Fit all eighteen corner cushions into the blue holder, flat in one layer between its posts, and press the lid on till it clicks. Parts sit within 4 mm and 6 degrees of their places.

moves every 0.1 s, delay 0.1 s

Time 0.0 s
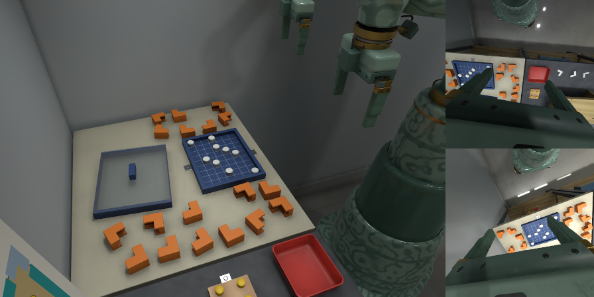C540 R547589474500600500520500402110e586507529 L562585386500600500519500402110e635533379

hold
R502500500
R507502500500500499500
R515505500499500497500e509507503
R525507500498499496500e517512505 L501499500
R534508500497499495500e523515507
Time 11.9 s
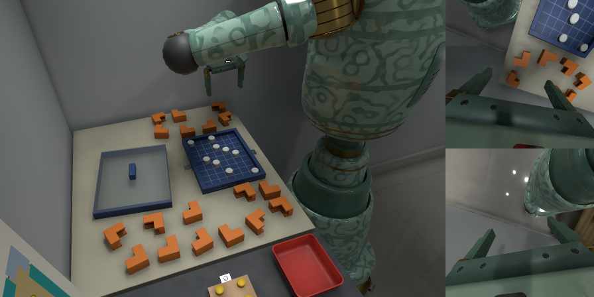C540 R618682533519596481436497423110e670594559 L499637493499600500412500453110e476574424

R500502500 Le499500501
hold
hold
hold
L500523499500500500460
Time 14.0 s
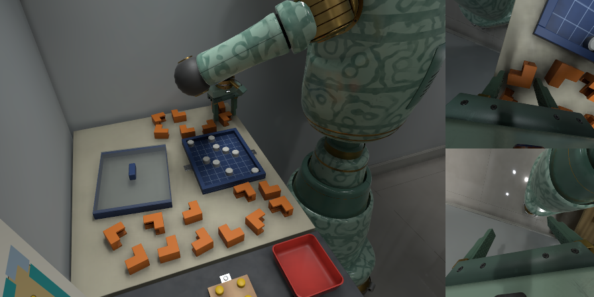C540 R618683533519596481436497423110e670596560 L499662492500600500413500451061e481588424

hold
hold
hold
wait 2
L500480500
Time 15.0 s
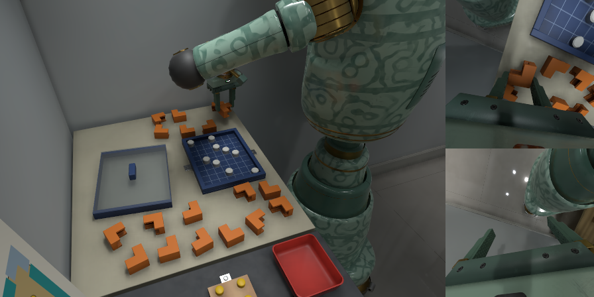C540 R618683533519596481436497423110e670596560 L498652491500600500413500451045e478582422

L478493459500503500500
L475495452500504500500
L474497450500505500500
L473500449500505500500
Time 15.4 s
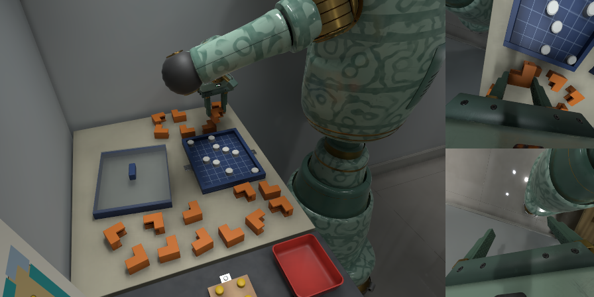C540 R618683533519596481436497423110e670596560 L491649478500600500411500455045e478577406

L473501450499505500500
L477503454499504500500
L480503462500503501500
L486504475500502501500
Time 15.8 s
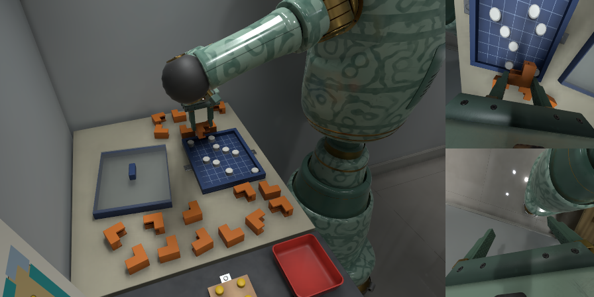C540 R618683533519596481436497423110e670596560 L480650455501600500407501462045e482571386

L492503486
hold
L500500498
hold
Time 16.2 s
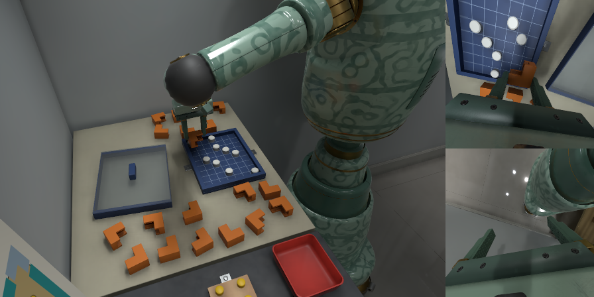C540 R618683533519596481436497423110e670596560 L476651448500600500407500464045e484568381

hold
hold
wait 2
L501503502500502500500
L502505503
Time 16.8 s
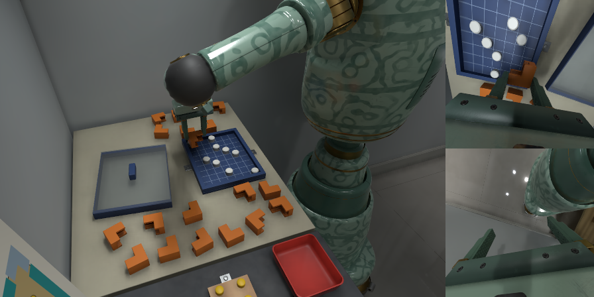C540 R618683533519596481436497423110e670596560 L476651448500600500407500464045e484568381

L501505502
L500505501
L500510500
L501515499
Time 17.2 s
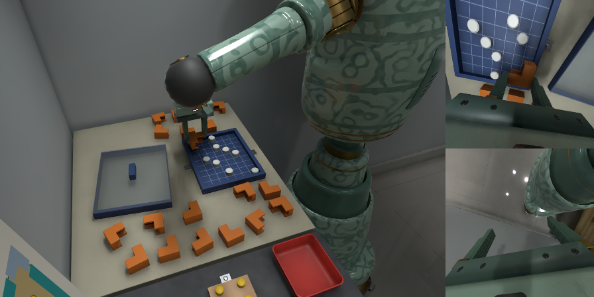C540 R618683533519596481436497423110e670596560 L476654449500600500406500465045e484570382

L501516499
L500514500
L500508500
L500503500500500500509
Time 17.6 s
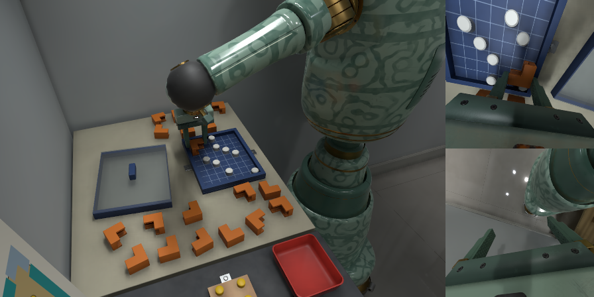C540 R618683533519596481436497423110e670596560 L476660449500600500406500465045e484573384

hold
hold
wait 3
L500485500
L500472501500500500483
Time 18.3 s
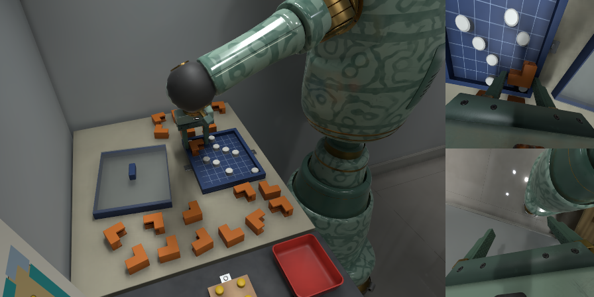C540 R618683533519596481436497423110e670596560 L476661449500600500406500465054e484573384

L496475507
L491489517
L482500532
L475505544
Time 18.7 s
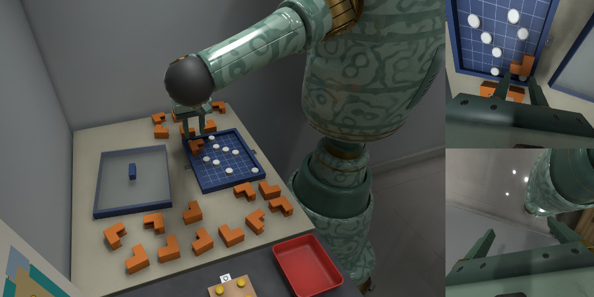C540 R618683533519596481436497423110e670596560 L474652452500600500406500465037e483571384

L475509546
L478511541
L485511528
L491508516
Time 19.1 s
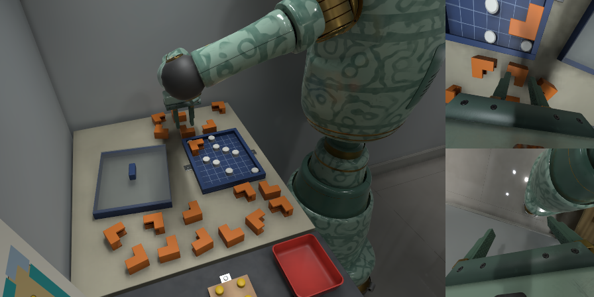C540 R618683533519596481436497423110e670596560 L465655469501600500406501465037e478577402

L496504506
hold
hold
hold
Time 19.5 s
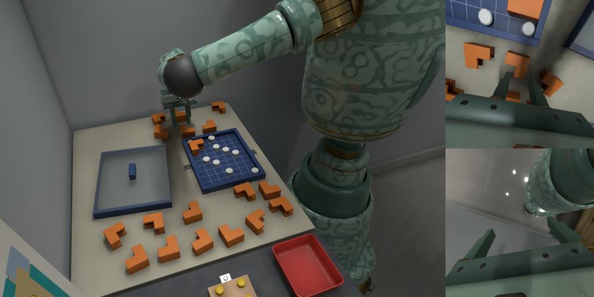C540 R618683533519596481436497423110e670596560 L462658474500600500406500465037e478579407

hold
L502500497500504500500
L503500495500508500500
L502503496
L501506498
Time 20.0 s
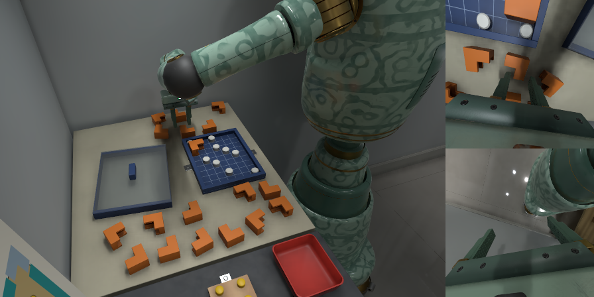C540 R618683533519596481436497423110e670596560 L463658473500600500404500471037e478579406

L501509500e500501503
L501511500
L500507500
hold
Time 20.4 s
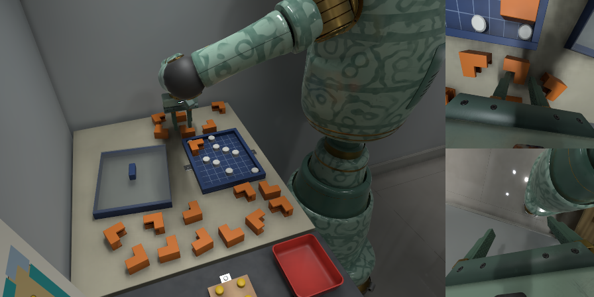C540 R618683533519596481436497423110e670596560 L463661472500600500404500472037e478580406

hold
L500500500500500500482
hold
hold
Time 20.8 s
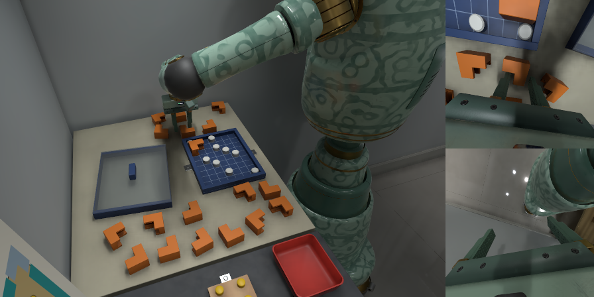C540 R618683533519596481436497423110e670596560 L463662472500600500404500472026e479580406

hold
hold
hold
L500479499
L501462498
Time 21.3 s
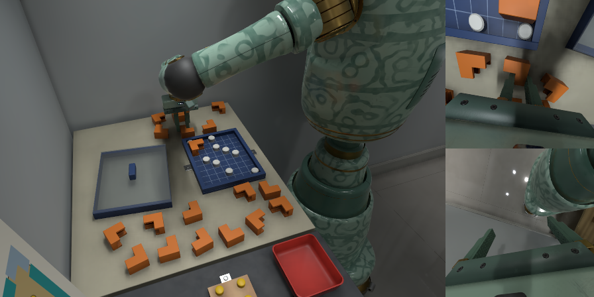C540 R618683533519596481436497423110e670596560 L463662472500600500404500472022e479580407

L503466493
L506484484
L511493469500499500500
L516495457
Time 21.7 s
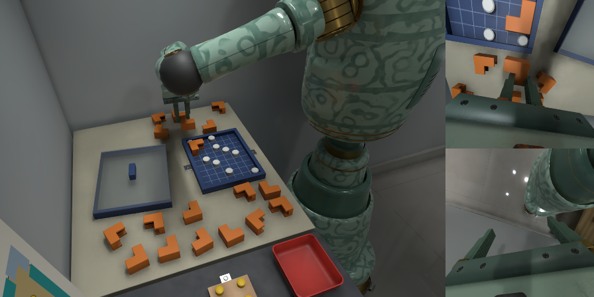C540 R618683533519596481436497423110e670596560 L465650468500600500404500472022e478575401

L520496449500498500500
L521497446
L521498445500498499500
L521500445500498499500
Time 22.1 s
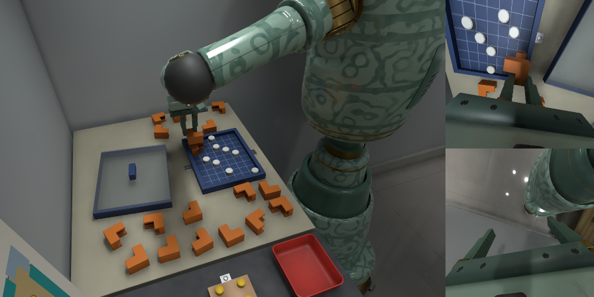C540 R618683533519596481436497423110e670596560 L473649446499600500405500470022e484568382

L521501445499498499500
L520502447499498500500
L518504453
L515504461500499500500
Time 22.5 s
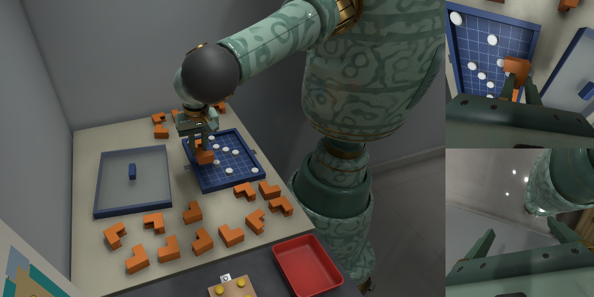C540 R618683533519596481436497423110e670596560 L481650424500600500406500467022e494558366

L511504473500499499500
L506503484
hold
hold
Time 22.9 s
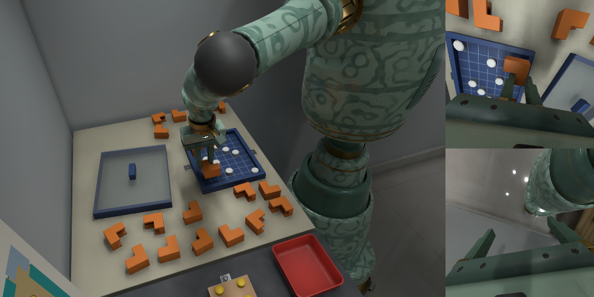C540 R618683533519596481436497423110e670596560 L485652414500600500406500466022e500551360

hold
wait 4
L500502499
L501505499500499500500
L501511500
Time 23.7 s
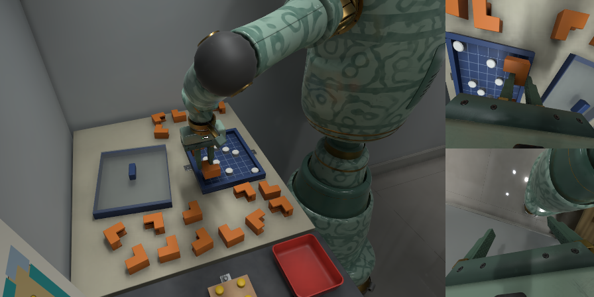C540 R618683533519596481436497423110e670596560 L485652414500600500406500466022e500551360

L500516500
L500517500
L501515500
L501509500
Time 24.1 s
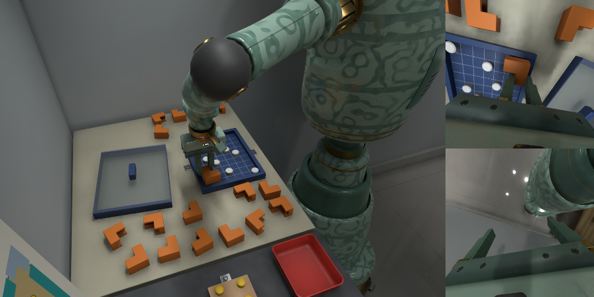C540 R618683533519596481436497423110e670596560 L485658414501600500406501465022e498554361

L500504500500500500508
hold
hold
hold
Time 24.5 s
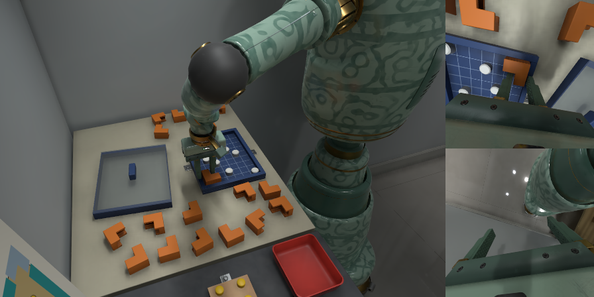C540 R618683533519596481436497423110e670596560 L485661414501600500406501465030e497556362

hold
hold
L500484500
L499471498500500500507
L496476492500499500500
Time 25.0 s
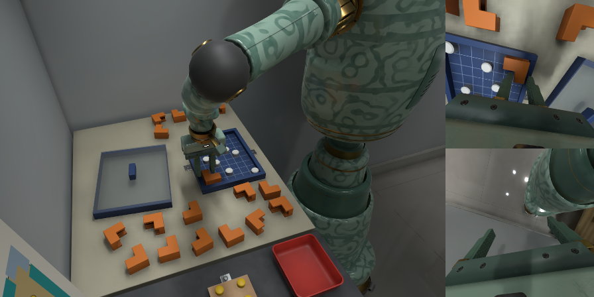C540 R618683533519596481436497423110e670596560 L485659414501600500406501465030e498555362

L491490483500498500500
L481497468500497500500
L473499454500496500500e516484488
L468500446500495500500
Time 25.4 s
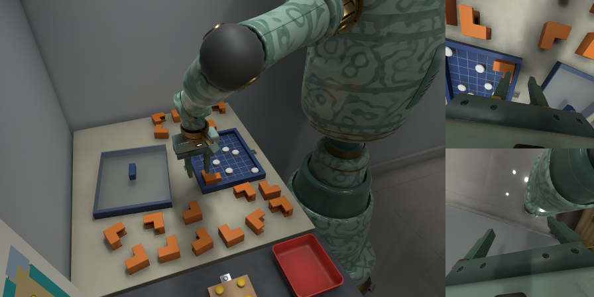C540 R618683533519596481436497423110e670596560 L481652407500600500407500463037e502548358

L467501444500495501500
L466503442499495500500
L466504442500495500500
L466506442500495501500
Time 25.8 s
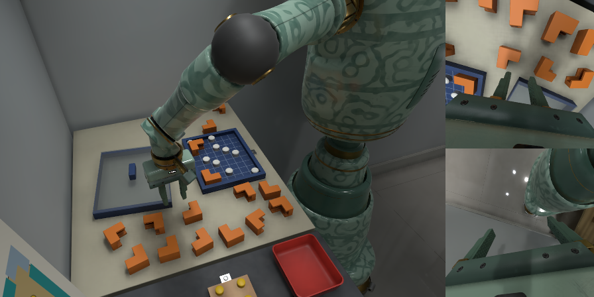C540 R618683533519596481436497423110e670595560 L466653381501600500411501455037e507544355

L467507443499495501500
L471507450499495501500
L476507458500496500500
L484506472500498500500
